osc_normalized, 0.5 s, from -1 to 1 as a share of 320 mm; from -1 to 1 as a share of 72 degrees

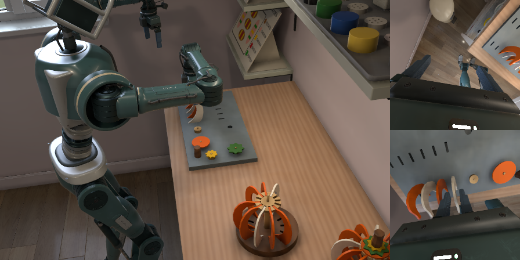R 445 -23 986, 0 -1 -100, -38 -92 1, 22. L 453 344 1106, 0 0 -100, 0 -100 0, 110. Base. Camera -226 -1319 1902, 37 72 -59, 86 -50 -7

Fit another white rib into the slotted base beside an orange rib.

[0.000, 0.000, -0.038, 0.000, 0.000, 0.000, 1.00, 0.000, 0.000, 0.000, 0.000, 0.000, 0.000, -1.00, 0.000, 0.000, 0.000]
